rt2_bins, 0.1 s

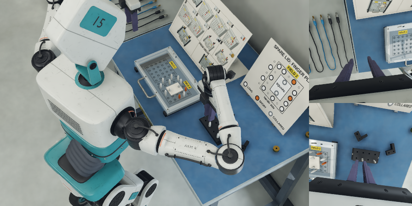R 362 -318 85, 1 0 -100, -36 -93 -1, 18. L 514 241 129, 0 0 -100, -36 -93 0, 56. Base. Camera -398 -762 1402, 41 40 -82, 66 -75 -4

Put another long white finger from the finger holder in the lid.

0 128 127 122 128 128 128 220 128 128 128 128 128 128 144 128 128 128
